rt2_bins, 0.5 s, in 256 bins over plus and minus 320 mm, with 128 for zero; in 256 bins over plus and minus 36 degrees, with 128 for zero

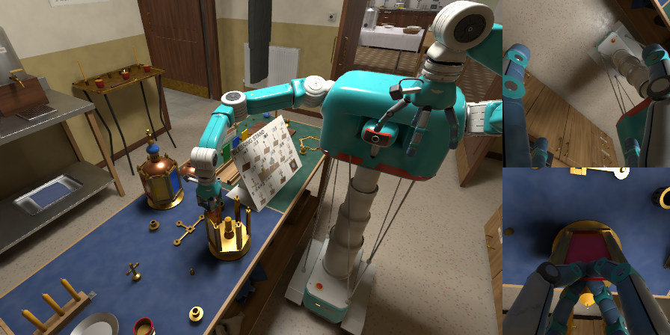R 522 -451 973, -1 0 -100, -76 65 0, 3, tips 0 -8 123, 8 0 123, 0 8 123, -8 0 123. L 414 66 1359, 0 0 -100, 0 -100 0, 126, tips 0 73 123, 73 0 123, 0 -73 123, -73 0 123. Base. Camera 1020 6 1645, -69 -40 -60, -50 87 -1

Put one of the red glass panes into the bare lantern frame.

0 128 128 131 128 128 128 213 128 118 132 140 128 133 128 140 133 116 128 133 128 128 128 128 128 128 0 128 128 128 128 128 128 128 128 128 128 128 128 128 128 128
